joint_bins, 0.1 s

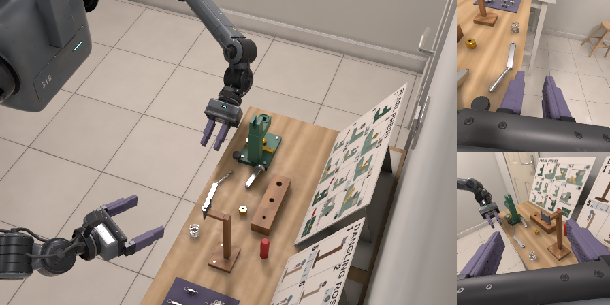R joints -45 73 21 127 -16 26 -125, 409 -244 1057, 49 85 -21, 86 -50 0, 94. L joints 30 58 -57 97 -47 31 -158, 391 157 873, -5 -91 -42, -100 5 0, 29. Torso joints 446. Base. Camera 854 -866 2114, -25 61 -75, 93 37 0

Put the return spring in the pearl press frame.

128 128 128 128 128 128 128 255 128 128 128 128 128 128 128 79 128 123 108 128
